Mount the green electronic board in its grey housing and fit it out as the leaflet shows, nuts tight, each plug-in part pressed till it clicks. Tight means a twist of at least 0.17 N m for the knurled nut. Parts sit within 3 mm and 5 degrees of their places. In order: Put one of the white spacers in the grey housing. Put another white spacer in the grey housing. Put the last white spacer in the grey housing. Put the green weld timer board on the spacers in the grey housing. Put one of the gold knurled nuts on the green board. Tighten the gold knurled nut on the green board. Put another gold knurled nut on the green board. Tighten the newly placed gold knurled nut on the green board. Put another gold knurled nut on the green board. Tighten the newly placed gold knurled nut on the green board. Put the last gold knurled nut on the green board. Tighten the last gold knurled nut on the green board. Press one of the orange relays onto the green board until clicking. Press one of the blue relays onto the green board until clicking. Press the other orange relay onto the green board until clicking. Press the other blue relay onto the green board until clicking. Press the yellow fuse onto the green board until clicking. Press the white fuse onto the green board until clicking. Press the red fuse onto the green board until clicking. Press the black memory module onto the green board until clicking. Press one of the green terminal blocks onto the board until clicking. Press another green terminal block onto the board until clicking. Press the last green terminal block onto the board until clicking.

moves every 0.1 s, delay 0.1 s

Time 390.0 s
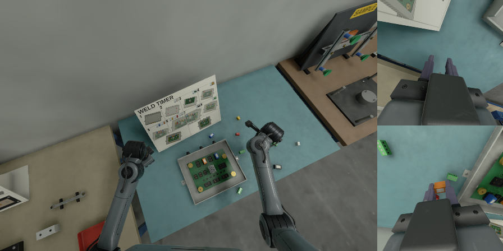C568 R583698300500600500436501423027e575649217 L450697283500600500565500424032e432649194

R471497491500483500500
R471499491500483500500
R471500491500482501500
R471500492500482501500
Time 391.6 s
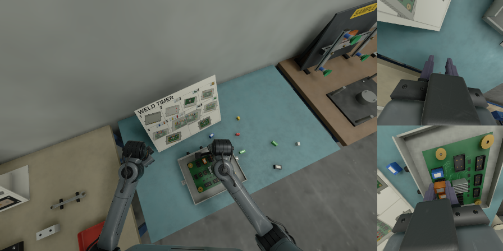C568 R532700285500600500537500407027e572650206 L450697283500600500565500424032e432649194

R497510499500498500500
hold
hold
R501503500
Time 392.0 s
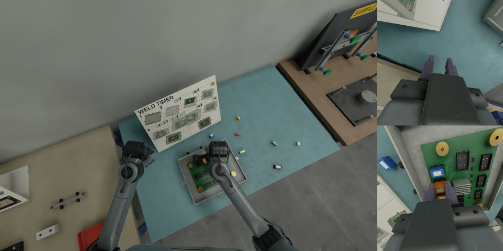C568 R530704284500600500540500408027e569651205 L450697283500600500565500424032e432649194

R501505500500501500500
R500507500
R501508500
R500509500
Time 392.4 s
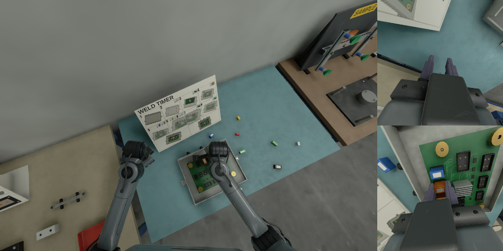C568 R531706284500600500539500408027e568651205 L450697283500600500565500424032e432649194

R500510500
hold
hold
R501503500
R501500500
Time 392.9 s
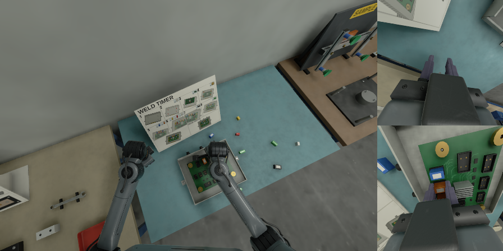C568 R530707284500600500539500408027e567651204 L450697283500600500565500424032e432649194

R500499500
hold
hold
hold
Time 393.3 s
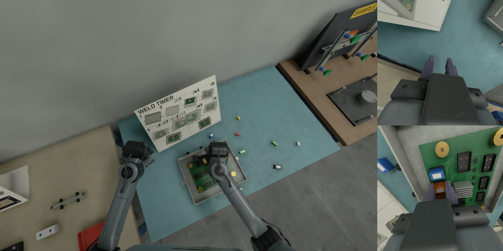C568 R531707284500600500539500408027e567651204 L450697283500600500565500424032e432649194

R500499500500500500515
R500499500500500500509
hold
hold
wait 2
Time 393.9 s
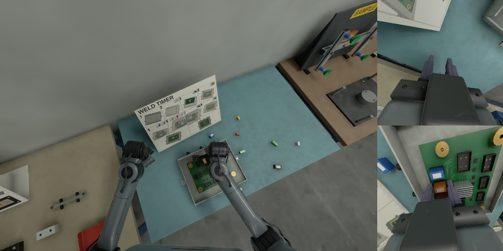C568 R530707284500600500539500408036e567651204 L450697283500600500565500424032e432649194

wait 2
R500490500500500500492
R501481501
R502484506500499500500
R501491510500497500500
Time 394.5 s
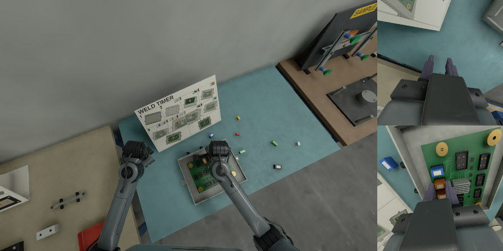C568 R531702285500600500539500408028e570651206 L450697283500600500565500424032e432649194

R500496511500497500500
R501499511500497500500
R503500517500495500500
R503501526500493500500
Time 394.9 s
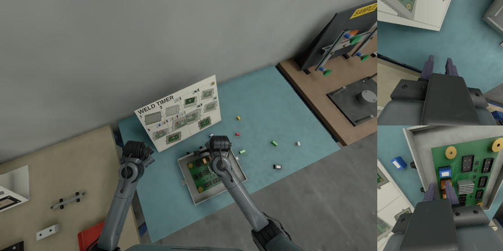C568 R531700290500600500544500410028e568651209 L450697283500600500565500424032e432649194

R504501538500490500500
R505502546500488500500
R506504546500488500500
R505508541500489500500
